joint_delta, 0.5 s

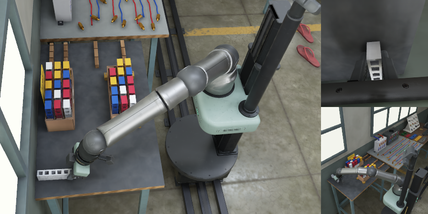R joints -52 56 -33 62 16 47 31, 672 393 846, 42 -1 -91, 4 100 1, 22. Torso joints 409. Base. Camera 562 994 2093, -16 -56 -81, -98 15 9

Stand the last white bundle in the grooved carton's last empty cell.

R501482498495496523499492 B500500500
